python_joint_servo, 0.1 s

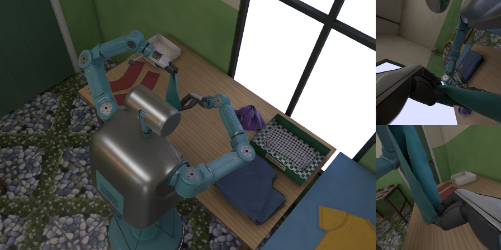R joints 84 15 -72 85 118 -60 19, 414 113 202, -76 36 -55, 48 87 -9, 0, tips 16 42 123, 21 53 124, 4 48 124. L joints 117 71 -62 121 126 -62 -32, 413 173 412, 43 -30 -85, -2 94 -34, 0, tips 15 -44 122, 22 -57 125, 4 -54 124. Torso joints 223. Base. Camera -347 -609 1538, 43 38 -82, 69 -72 3
right.servo_j([1.472, 0.260, -1.257, 1.485, 2.058, -1.046, 0.327])
right.gripper.move(0.000)
right.move_thumb(0.016, 0.042, 0.123)
right.move_index(0.021, 0.053, 0.124)
right.move_middle(0.004, 0.048, 0.124)
left.servo_j([2.049, 1.231, -1.077, 2.105, 2.201, -1.074, -0.563])
left.gripper.move(0.000)
left.move_thumb(0.015, -0.044, 0.122)
left.move_index(0.022, -0.057, 0.125)
left.move_middle(0.004, -0.054, 0.124)
torso.move(0.223)
base.move(0.000, 0.000, 0.000)

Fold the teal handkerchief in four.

right.servo_j([1.476, 0.273, -1.257, 1.502, 2.052, -1.039, 0.340])
right.move_thumb(0.018, 0.059, 0.116)
right.move_index(0.020, 0.043, 0.120)
right.move_middle(0.005, 0.043, 0.122)
left.servo_j([2.054, 1.234, -1.079, 2.111, 2.188, -1.071, -0.539])
left.move_thumb(0.017, -0.057, 0.116)
left.move_index(0.021, -0.046, 0.120)
left.move_middle(0.004, -0.051, 0.123)
